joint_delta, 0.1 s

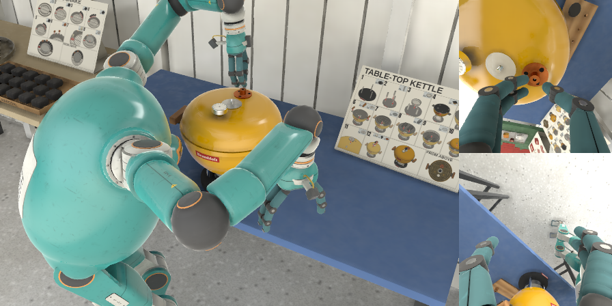R joints 107 110 -66 122 -66 96 35, 370 -368 253, -1 0 -100, -100 -9 1, 122, tips 0 -70 146, 12 69 146, -12 69 147. L joints 127 78 -67 118 -64 94 130, 412 161 324, 11 -11 -99, 55 83 -3, 21, tips 0 20 146, 12 -19 147, -12 -19 147. Torso joints 407. Base. Camera 21 -1119 987, 22 79 -57, 96 -27 -1

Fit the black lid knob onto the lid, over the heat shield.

R500500500501500500501499t500499499i500500500m500499500 L501539503515508519518519t500512500i500488500m500488500 B500500500
